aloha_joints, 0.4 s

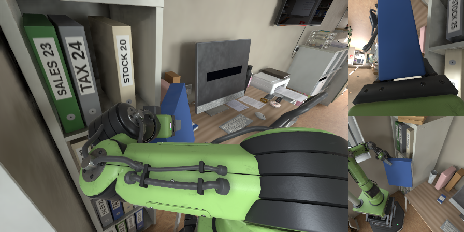R joints -65 29 -66 108 65 59 29, 278 -122 434, -22 -81 -55, 96 -9 -25, 59. Torso joints 182. Camera 224 244 726, 8 -82 -57, -99 -15 8
[-1.140, 0.515, -1.145, 1.886, 1.140, 1.032, 0.505, 0.63, 0.182]

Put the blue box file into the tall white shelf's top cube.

[-1.347, 0.613, -1.473, 1.548, 1.223, 1.246, 0.064, 0.52, 0.183]
